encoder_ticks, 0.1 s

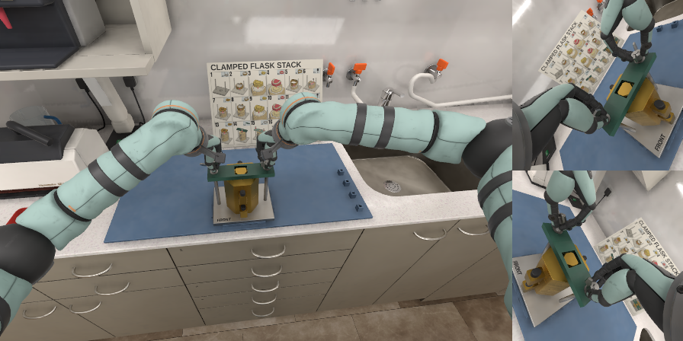R joints 75 58 -69 105 79 -73 74, 534 -140 173, 0 0 -100, 96 29 0, 11, tips 13 28 104, 18 52 105, 3 53 105. L joints 64 23 -44 89 70 -98 67, 544 -9 174, 0 0 -100, -91 42 -1, 2, tips 14 -32 103, 18 -44 103, 3 -50 104. Torso joints 336. Camera 99 -19 581, 70 -15 -69, -20 -98 1
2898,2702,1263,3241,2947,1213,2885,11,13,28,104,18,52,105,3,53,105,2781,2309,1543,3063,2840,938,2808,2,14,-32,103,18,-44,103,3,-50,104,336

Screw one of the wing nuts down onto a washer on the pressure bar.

2900,2703,1263,3242,2949,1211,2886,13,12,28,104,17,52,105,3,54,105,2782,2310,1545,3063,2843,937,2807,4,14,-30,103,18,-46,103,3,-52,104,336
